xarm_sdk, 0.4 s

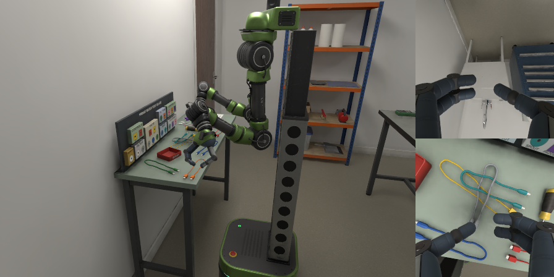R 478 -150 981, 29 1 -96, 33 -94 9, 26, tips 0 -22 129, 12 21 131, -12 21 131. L 252 519 1051, 13 59 -80, -98 20 -1, 26, tips 0 22 130, 12 -21 131, -12 -21 131. Base. Camera -31 1407 1544, 24 -90 -37, -97 -26 0
right.set_servo_cartesian([477.7, -149.7, 980.8, 174.3, -16.1, 20.7])
right.set_gripper_position(173)
right.move_thumb(0.0, -22.0, 129.5)
right.move_index(11.5, 20.8, 130.5)
right.move_middle(-11.5, 20.8, 130.5)
left.set_servo_cartesian([252.3, 518.7, 1051.4, -179.2, 37.0, -101.3])
left.set_gripper_position(175)
left.move_thumb(0.0, 22.1, 129.6)
left.move_index(11.5, -21.0, 131.1)
left.move_middle(-11.5, -21.0, 131.1)
base.move(0.0, 0.0, 0.0)

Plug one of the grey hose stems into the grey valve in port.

right.set_servo_cartesian([478.9, -147.3, 942.3, 180.2, 3.1, -5.1])
right.set_gripper_position(177)
right.move_thumb(0.0, -22.2, 129.5)
right.move_index(11.5, 21.2, 131.1)
right.move_middle(-11.5, 21.2, 131.1)
left.set_servo_cartesian([252.2, 518.8, 1051.4, -179.2, 37.0, -101.3])
left.set_gripper_position(176)
left.move_thumb(0.0, 21.7, 129.6)
left.move_index(11.5, -21.2, 131.2)
left.move_middle(-11.5, -21.2, 131.2)
base.move(-0.1, 0.0, 0.0)
